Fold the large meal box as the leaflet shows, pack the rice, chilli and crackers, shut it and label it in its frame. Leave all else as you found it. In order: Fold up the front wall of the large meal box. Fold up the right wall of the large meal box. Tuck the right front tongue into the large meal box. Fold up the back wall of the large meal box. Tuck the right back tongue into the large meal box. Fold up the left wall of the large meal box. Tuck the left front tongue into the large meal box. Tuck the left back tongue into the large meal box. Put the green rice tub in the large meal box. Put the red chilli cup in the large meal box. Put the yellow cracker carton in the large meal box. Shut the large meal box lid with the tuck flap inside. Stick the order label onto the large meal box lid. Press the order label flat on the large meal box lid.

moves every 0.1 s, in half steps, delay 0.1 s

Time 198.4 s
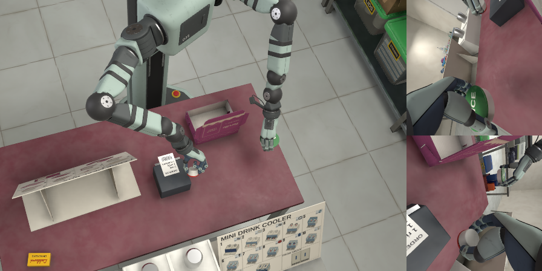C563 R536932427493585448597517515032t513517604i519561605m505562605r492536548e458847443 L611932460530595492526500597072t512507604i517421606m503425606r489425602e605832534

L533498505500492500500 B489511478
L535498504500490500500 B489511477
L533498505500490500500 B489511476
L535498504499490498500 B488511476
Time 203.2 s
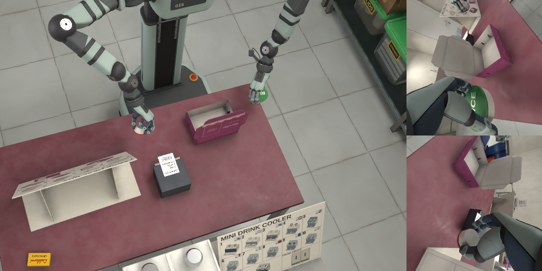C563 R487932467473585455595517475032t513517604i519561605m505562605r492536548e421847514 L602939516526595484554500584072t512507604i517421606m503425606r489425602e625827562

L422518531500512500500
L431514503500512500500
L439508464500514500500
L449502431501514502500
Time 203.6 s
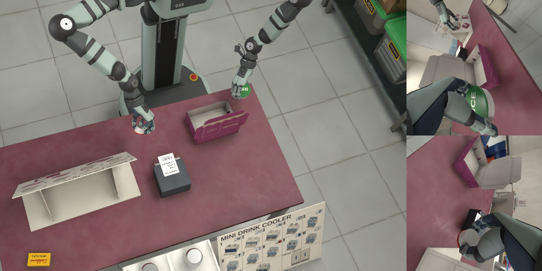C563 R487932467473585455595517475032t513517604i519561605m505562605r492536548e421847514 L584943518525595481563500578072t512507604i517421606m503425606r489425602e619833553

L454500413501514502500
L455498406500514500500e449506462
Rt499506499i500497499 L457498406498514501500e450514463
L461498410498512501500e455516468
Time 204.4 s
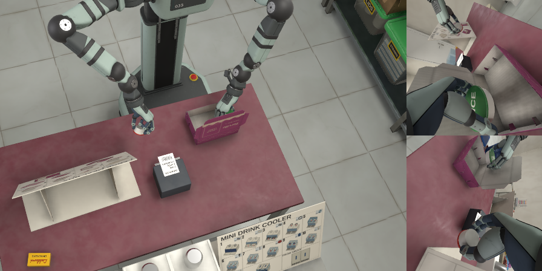C563 R487932467473585455595517475032t512517604i520561605m505562605r492536548e421847514 L570943490521595478573500569072t512507604i517421606m503425606r489425602e604835542

hold
hold
hold
L503500503
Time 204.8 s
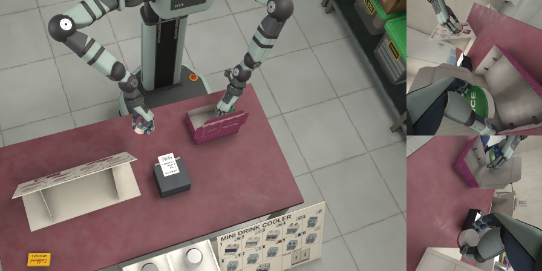C563 R487932467473585455595517475032t512517604i520561605m505562605r492536548e421847514 L571943490521595478573500569072t512507604i517421606m503425606r489425602e604835542

hold
hold
hold
hold
L490528502497502499500
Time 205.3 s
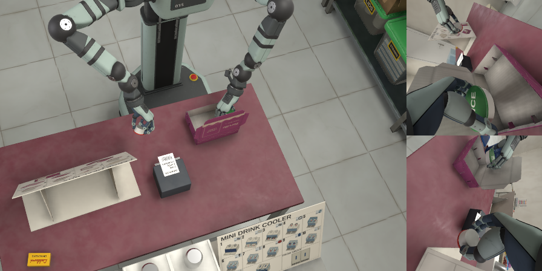C563 R487932467473585455595517475032t512517604i520561605m505562605r492536548e421847514 L571943490521595478573500569072t512507604i517421606m503425606r489425602e604835542

L484556503
L489566505
Rt501506499i500497500m500497500 L499558503
L499550503
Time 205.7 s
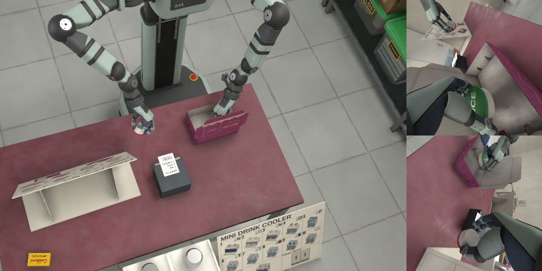C563 R487932467473585455595517475032t512517604i520561605m505562605r492536548e421847514 L569953490521595477573500568072t512507604i517421606m503425606r489425602e602844539

L500542504
L500532504
L501524502t500495501m501505499
L503514501t500498501m500502500r500501500
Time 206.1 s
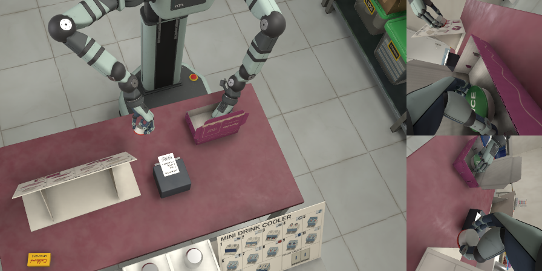C563 R487932467473585455595517475032t513517604i520562605m505562605r492536548e421847514 L568963491521595477573500568072t512507604i517421606m503425606r489425602e601853537

Lt500501500i500499500m500499500r500499500
hold
Lt501499500i500498500m500499500r500499500
Lt501500500m500499500r500499500
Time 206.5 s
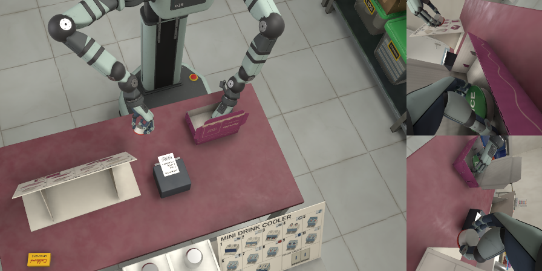C563 R487932467473585455595517475032t513517604i520562605m505562605r492536548e421847514 L569964490521595477573500568075t512510603i517420606m503423606r489424602e601854537

Lt501502500i500496500m500497500r500497500
Li500496499m500496500r500496500
Li500496499m500497500
Lt500501500
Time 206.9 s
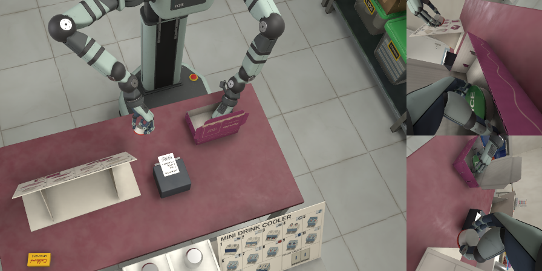C563 R487932467473585455595517475032t513517604i520562605m505562605r492536548e421847514 L569965490521595477573500568080t513511603i517416606m503420606r489421602e601854537

Lt499500500
Lt500499500i501500500
Lt500498501i500501501
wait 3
L501498502
Lt500499500i500501500
L501494502
L499480503
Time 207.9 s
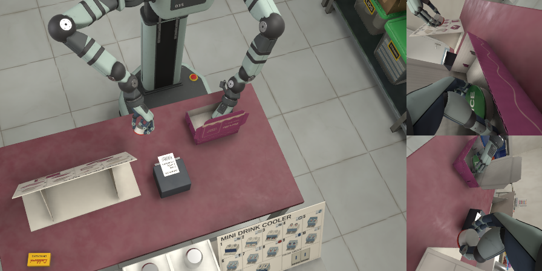C563 R487932467473585455595517475032t513517604i520562605m505562605r492536548e421847514 L569965490521595477573500568080t513510603i517416606m503420606r489420602e601854537

L500464504i500499500m500499500r500499500
L502450504i501498500m500495500r500495500
L502440504i501498500m500494500r500494500e509452509
L502430504i500498500m500494500r500493500e508440514
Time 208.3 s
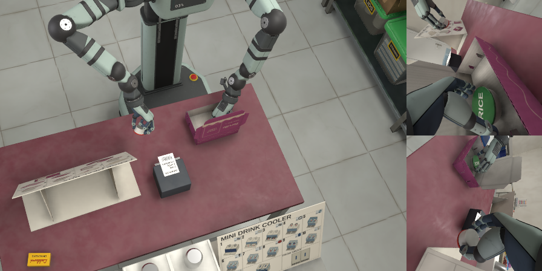C563 R487932467473585455595517475032t513517604i520562605m505562605r492536548e421847514 L569958490521595477573500568080t513509603i517415606m503418606r489419602e601848538

L502426504e506434517
L499452503e501460511
L501482502
hold
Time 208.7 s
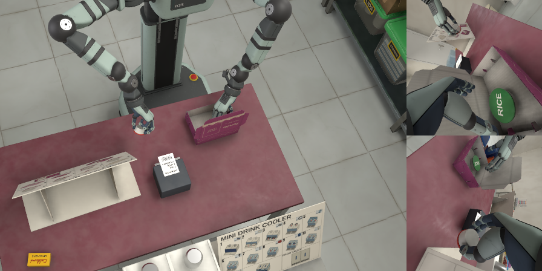C563 R487932467473585455595517475032t513517604i520562605m505562605r492536548e421847514 L568944491521595477573500568081t513509603i517414605m503413606r489412602e602836541

hold
hold
Li501499500r501501500
Lm501499499r500517500
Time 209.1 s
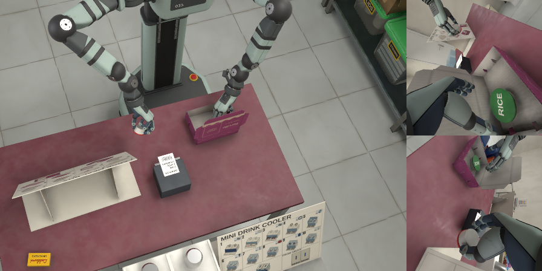C563 R487932467473585455595517475032t513517604i520562605m505562605r492536548e421847514 L569944490521595477573500568081t513509603i517413605m503412606r489412602e602836541

Lt500501500i502498500r501543488
Lt500502500m502498500r502550467
Lr502537456
Li501498499m501499500r502515464
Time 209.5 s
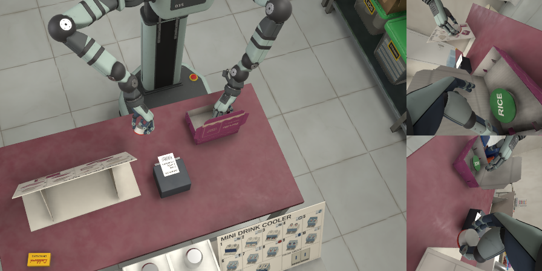C563 R487932467473585455595517475032t513517604i520562605m505562605r492536548e421847514 L569944490521595477573500568081t513511603i519413605m505411605r490459583e602836541

Lr501503482
Lr500500494
R503498503502502499500 L502498504501500502500t500498501i500501500m500502500
R511498506510510493500 L503494505504494514500t500495501i500504500m500505500
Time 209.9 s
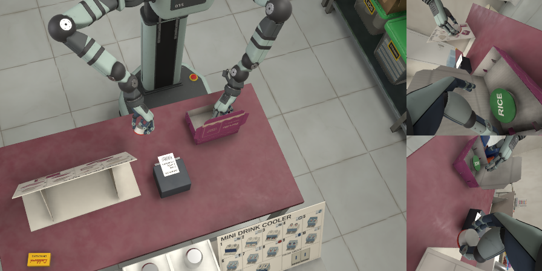C563 R487932467473585455595517475032t513517604i520562605m505562605r492536548e421847514 L569944490521595477573500568081t513511603i520414605m505411605r492466556e602836541

R522496510517520485500 L505490506506486528500t500492501i500506500m500508500
R527496512523524483500t501506499i499496499m500496498 L506490508507484534500t500489501i501507499m500510500
R527496512525524482500 L507490510507484534500t500490500m500511500
R527498510524524480500 L506490508507484534500t500493500i501501499m500505500
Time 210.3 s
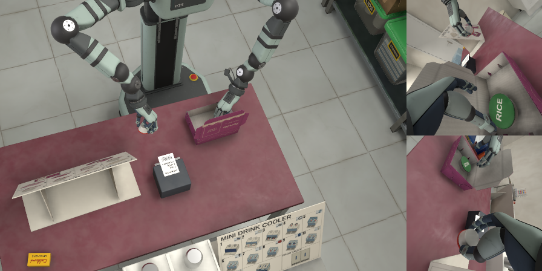C563 R491932469477593471592512463032t513517604i520561605m505562605r492536548e424845512 L569943492504598483565511575067t513501606i520423606m505420605r491466556e609837544

R525498511522524481500 L504490509509484533500t500496499i500501500m500505500
R525498511523524483500 L504490509509484533500t500499500i500502500
R525496511525524482500 L504490509507484534500i500501500m500501500
R525498511524524480500 L507492510507484534500t500495500i500503500m500503500r500500498
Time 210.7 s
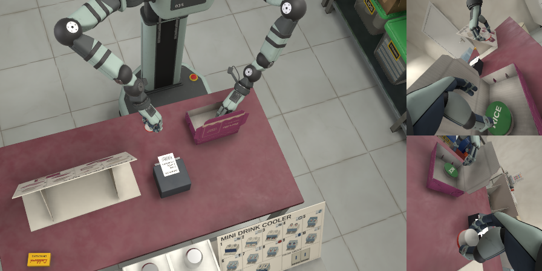C563 R497932471487599491585507448032t514517604i520561605m505562604r492536548e427845509 L569941493481597488552521583058t513496605i520425606m505426605r491466556e618841549

R525498511522524481500 L507492510507484534500t500499500i500501500m500501500r500500499
R525498511523524483500 L506490508507484534500t500498500i500502500m500502500
R525500511523524483500 L504490509507484534500t500501500i500500499m500499500r500500501
R523500511522524481500 L504492509509484533500i500499500
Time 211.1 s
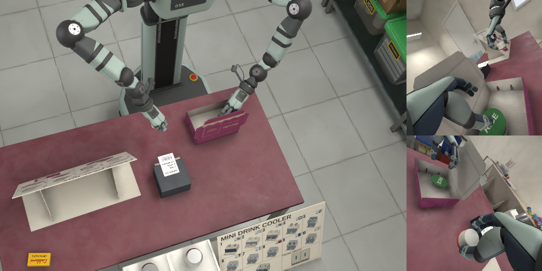C563 R503932473501599510575506434032t514517604i520561605m505562604r492536548e428846508 L570939495458590489535527590054t513494605i520427606m505427605r491466555e625847554

R523498511524524480500 L504492509509484533500i500499500
R523500511525524482500 L504492509507484534500
R523500511523524483500 L505492511507484534500
R526500512522524481500 L505494511507484534500
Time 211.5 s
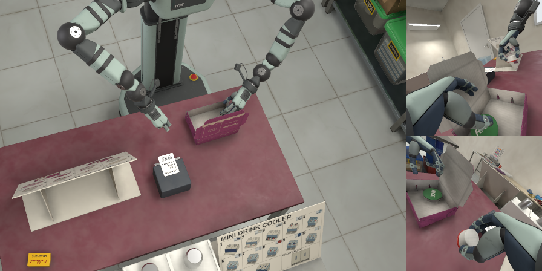C563 R508933476518595526563510423032t514517604i520561605m505562604r492536548e429848507 L570937496438577488516528595056t513495605i520426605m505426605r491466556e630854559

R523500511522524481500 L503494512507484534500
R521500512524524480500 L505494511509484533500
R523500511525524482500t499507499i500497500m501498500 L504492509509484533500
R523502511523524483500 L502492510507484534500
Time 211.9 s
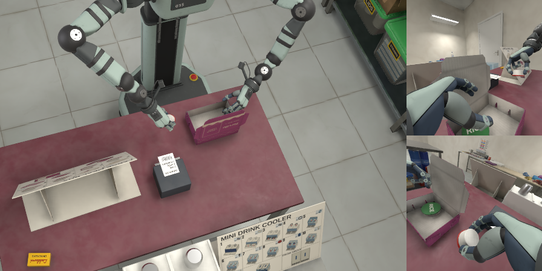C563 R514932479537585537550516415032t514517604i520561605m505562604r492536548e429851507 L570935498422560484498523597056t513495605i520426605m505426605r491466556e633861565

R524502513523524483500 L502494510507484534500
R524502513526524484500 L502494510506484532500
R524500513527522487500 L503494512506484532500
R524500513531520490500t501506499m500496499 L501494513509484533500
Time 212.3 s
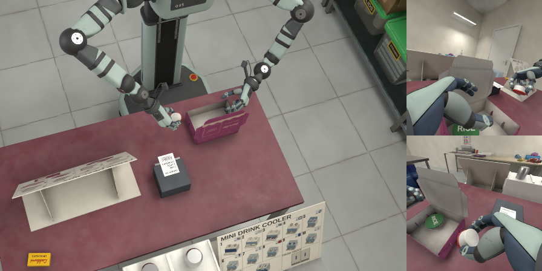C563 R520933481554572544536527411032t512517604i520561605m506562605r492536548e430854506 L571934500412540476481516597056t513495605i520426605m505426605r491466556e635868569

R524502513532518492500e517516490 L501494511509484533500
R526504512532518494500 L501494511507484534500
R525502511533516496500 L501494511506484532500
R524500513533516496500 L502496508505490520500
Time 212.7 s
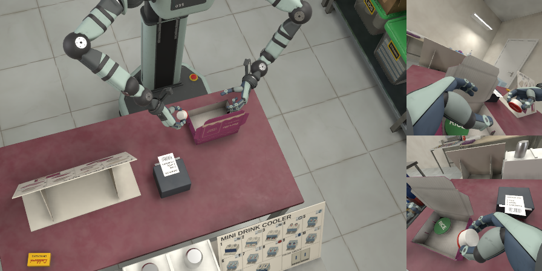C563 R526933483564557551526546415032t513517604i520561605m506562605r492536548e433856504 L571932502407519467467503594056t513495605i520426605m505426605r491466556e635875573

R524502513532518494500
R524502513534518493500
R524504513535516495500
R524502513533518496500
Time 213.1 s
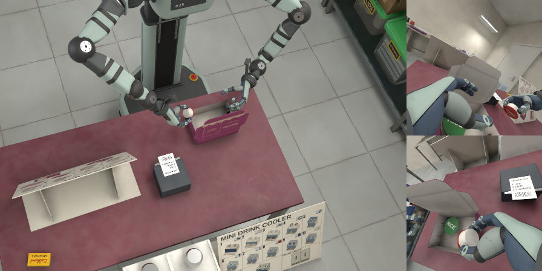C563 R531933486573540555518566427032t513517604i520561605m506562605r492536548e437859502 L571931502408514465464500593056t513495605i520426605m505426605r491466556e635878574

R526502514532518494500
R525502515532518494500
R525502515532516494500t502506499
R525502515534516493500
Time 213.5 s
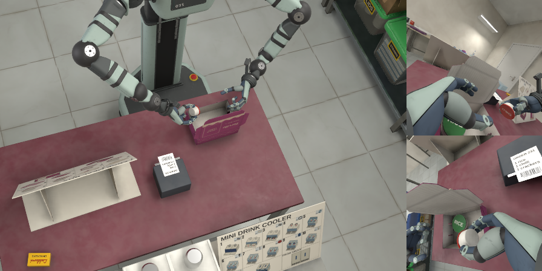C563 R537933488582524553513582444032t513517604i520561605m506562605r492536548e440862501 L571931502408514465464500593056t513495605i520426605m505426605r491466556e635878574

R524502513535518495500
R525502515533518496500
R525502517533518496500
R525500515532518494500
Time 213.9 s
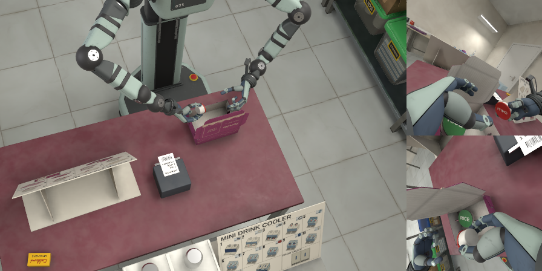C563 R543934491589507545510593465032t514517604i520561605m506562605r492536548e443866500 L571931502407514465464500593056t513495605i520426605m505426605r491466556e635878574

R525500515532516494500
R525502515534516493500
R525502515534518493500
R524502518533518496500
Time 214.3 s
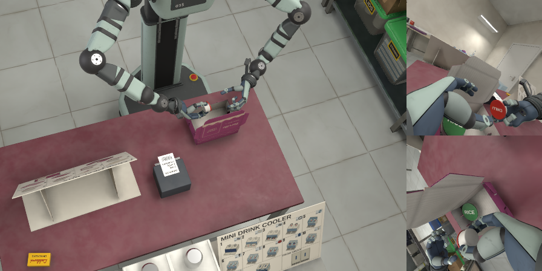C563 R549934493594493534512599488032t514517604i520561605m506562605r492536548e445871500 L571931502407514465464500593056t513495605i520426605m505426605r491466556e635878574

R523500516531516497500
R514498511520510495500
R504500505t499506499
Re499506503
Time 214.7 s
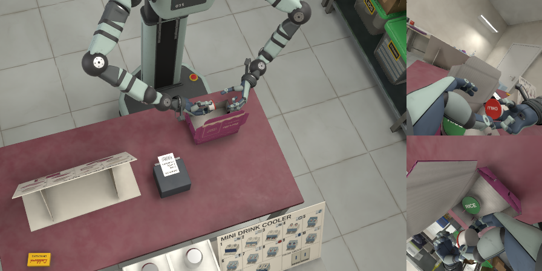C563 R553934496596485522514599505032t514517604i520561605m506562605r492536548e446876501 L571931502407514465464500593056t513495605i520426605m505426605r491466556e635878574

hold
hold
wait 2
R498500501 L496498502
R496500502
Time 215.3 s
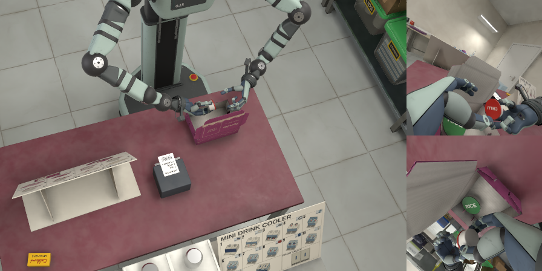C563 R553934495596485522514599505032t513517604i520561605m506562605r492536548e446877501 L571931502407514465464500593056t513495605i520426605m505426605r491466556e635878574

hold
hold
hold
L480502496499498498500m500501500e493512494
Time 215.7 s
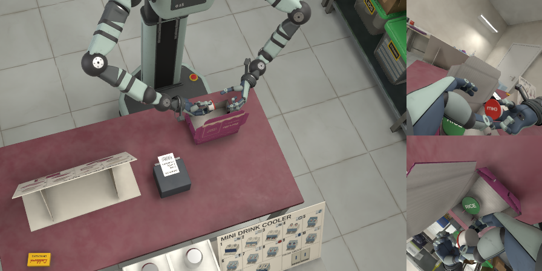C563 R553934495596485522515599505032t513517604i520561605m506562605r492536548e446877501 L571931502407514465464500593056t513495605i520426605m505426605r491466556e635878574

L460508490500496496500t500496500i500503500m500503500r500500499
L457508489t500500499i500501500m500501500r501500500
L463506491501498497500t500501500
L472504491t500496500i500503500m500503500r500500499
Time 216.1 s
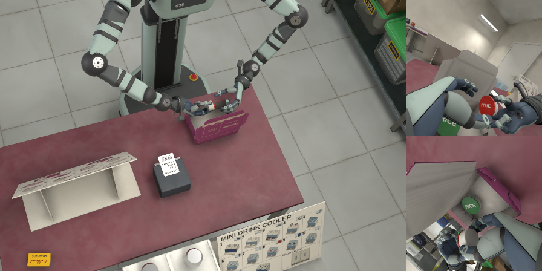C563 R553934495596485522515599505032t513517604i520561605m506562605r492536548e446877501 L563933499409517463463500593053t513494604i520427605m505428605r492466555e632881570

L477502493t500499500i500501500m500501500r499500500
L482502495i500501500
L482502495r500500501
L480502494
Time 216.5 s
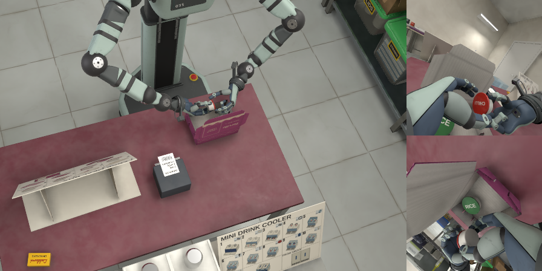C563 R553934495596485522514599505032t513517604i520561605m506562605r492536548e446877501 L559934498409517463462500593050t513492605i520429605m505429605r491466555e630882568

L482502495
L488502499
hold
hold
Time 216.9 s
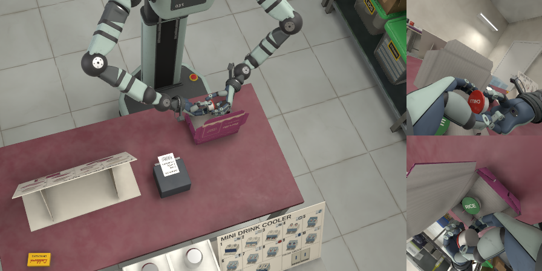C563 R553934495596485522515599505032t513517604i520561605m506562605r492536548e446877501 L556935497409517463462500593051t513492604i520429605m505429605r492466556e628884566

L501498502
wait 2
Lt500497500i500503500m500503500
Lt500496500i500502500m500502500r500500499
Lt500499500i500501500m500501500r500500499
Lt500499500i500501500m500501500r500500499
Lt500495500i500503500m500503500r500500499
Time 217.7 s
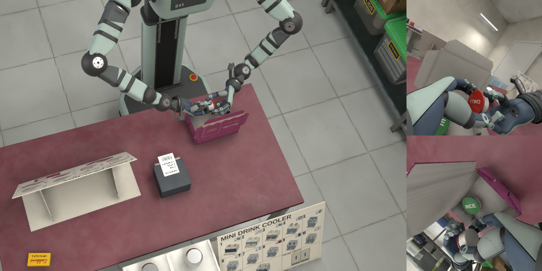C563 R553934495596485522515599505032t513517604i520561605m506562605r492536548e446877501 L556935497409517463462500593047t513490604i520431605m505431605r492466555e628884566

Lt500499500i500501500m500501500r500500501
Lt500496500i500504500m500504500r500500501
Lt500496500i500505500m500505500
hold
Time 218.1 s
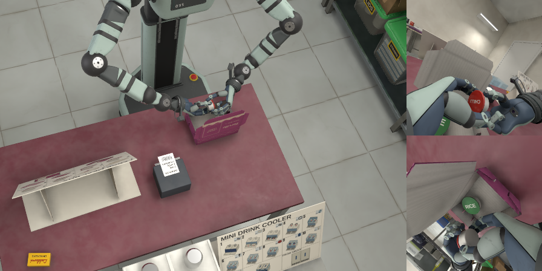C563 R553934495596485522515599505032t513517604i520561605m506562605r492536548e446877501 L556935497409517463462500593041t513487604i520433605m505433605r492466555e628884566

Lt500496500i500505500m500505500
Lt500496500i500505500m500505500
Lt500501500i500502500m500502500
Lt500496499r500500499
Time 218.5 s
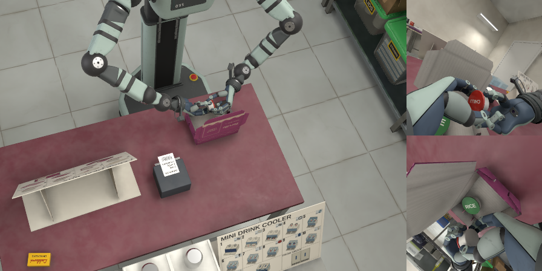C563 R553934495596485522515599505032t513517604i520561605m506562605r492536548e446877501 L556935497409517463462500593033t513484605i520438606m505439605r492466556e628884566

Lt500493499i499503499m500502499r500500497
Rt501506499m499497499
Lt500492499i499504499m500504499
Lr500500498
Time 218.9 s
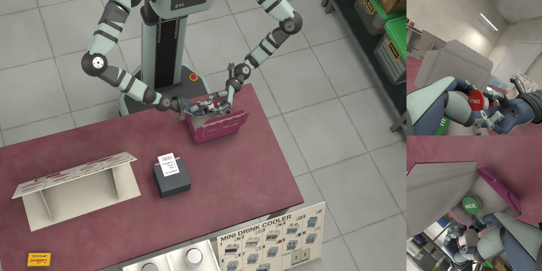C563 R553934495596485522515599505032t513517604i520561605m505562605r492536548e446877501 L556935497409517463462500593032t513483604i520438605m505439605r492466553e628884566

Lr500500498
Lr500500498
hold
L501498502r500499498
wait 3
Lr500499499
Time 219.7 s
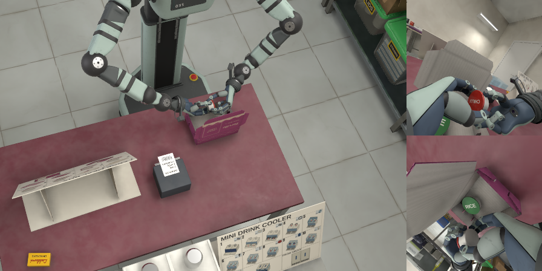C563 R553934495596485522515599505032t513517604i520561605m505562605r492536548e446877501 L556935497409517463462500593031t513483604i520439605m505439605r492464548e628884566

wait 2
Rt500503500i500498500m500499500
Rt499500500i500499500m500500501
Rt500499500i500501500m500501500
hold
Rt500499500i500502500m500501499
Rt500499500m500502500
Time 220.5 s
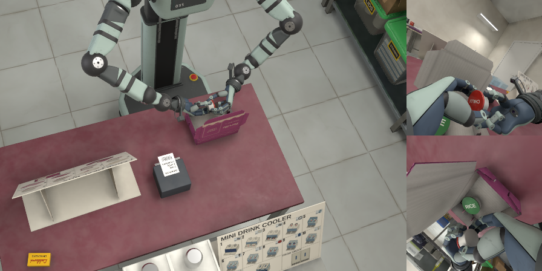C563 R553934495596485522515599505035t513515604i520562606m505563605r492536548e446877501 L556935497409517463462500593031t513483604i520439605m505439605r492464548e628884566

Rt500495500i500505500m500505500
Rt500493500i500507500m500507500r500499503
Rr500498505
Ri500504500r500498506
